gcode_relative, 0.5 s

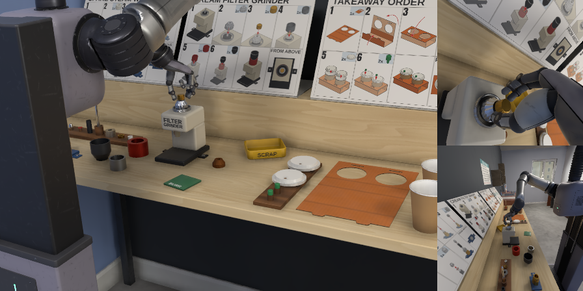R 477 -18 177, 0 0 -100, 83 -55 -1, 28, tips 13 19 104, 20 60 106, 5 59 105, -8 33 55. Base. Camera -827 -889 603, 81 47 -35, 49 -87 -5

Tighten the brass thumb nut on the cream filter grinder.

G91 G1 X-1.2 Y0.0 Z0.9 A-0.1 B-0.3 C46.9 S17.4
M100 (thumb) -1.1 4.9 0.0
M100 (index) 0.1 -7.1 0.1
M100 (middle) 0.0 -4.1 0.0
